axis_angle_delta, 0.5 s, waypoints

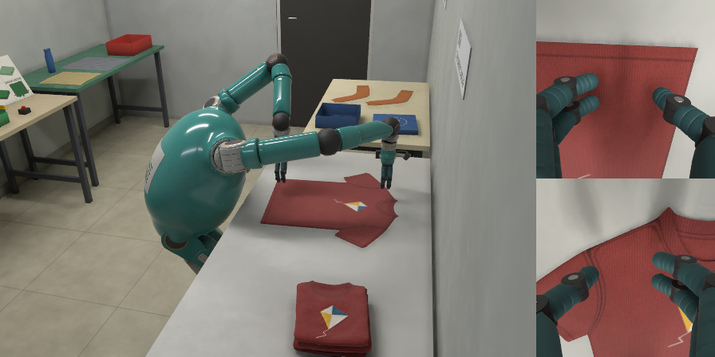R 684 -207 59, 0 1 -100, -41 -91 -1, 50, tips 0 -34 146, 12 33 147, -12 33 147. L 305 -44 63, 0 0 -100, 43 90 0, 50, tips 0 34 145, 12 -33 147, -12 -33 147. Base. Camera -124 -1812 997, 18 87 -46, 97 -22 -4

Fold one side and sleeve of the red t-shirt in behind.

right position: -0.2 -0.4 -4.2; gripper: 4.9; thumb: 0.0 0.0 0.0; index: 0.0 0.0 0.0; middle: 0.0 0.0 0.0
left position: -0.1 0.3 -4.3; rotation: 0.01 0.00 -1.00 0.9; gripper: 5.1; thumb: 0.0 0.0 0.0; index: 0.0 0.0 0.0; middle: 0.0 0.0 0.0
base: 0.0 0.0 0.0
